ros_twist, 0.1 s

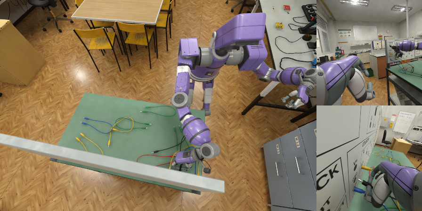R 693 -277 150, 36 -11 -93, -29 -96 1, 1, tips 19 35 107, 21 55 109, 6 46 62, -10 44 55. L 373 346 233, 21 -62 -75, -88 21 -42, 10, tips 18 -29 106, 17 -65 108, 6 -44 74, -10 -40 66. Base. Camera 790 -358 1018, -49 -3 -87, 2 100 -4

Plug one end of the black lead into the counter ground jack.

right_twist: {linear: {x: 0.011, y: 0.020, z: 0.000}, angular: {x: 0.00, y: -0.09, z: 0.17}}
right_gripper: {position: 0.000}
right_thumb: {thumb_x: 0.000, thumb_y: 0.000, thumb_z: 0.000}
right_index: {index_x: 0.000, index_y: 0.000, index_z: 0.000}
right_middle: {middle_x: 0.000, middle_y: 0.000, middle_z: 0.000}
right_ring: {ring_x: 0.000, ring_y: 0.000, ring_z: 0.000}
left_twist: {linear: {x: 0.000, y: 0.000, z: 0.000}, angular: {x: 0.00, y: 0.00, z: 0.00}}
left_gripper: {position: 0.010}
left_thumb: {thumb_x: 0.000, thumb_y: 0.000, thumb_z: 0.000}
left_index: {index_x: 0.000, index_y: 0.000, index_z: 0.000}
left_middle: {middle_x: 0.000, middle_y: 0.000, middle_z: 0.000}
left_ring: {ring_x: 0.000, ring_y: 0.000, ring_z: 0.000}
cmd_vel: {linear: {x: 0.000, y: 0.000}, angular: {z: 0.00}}
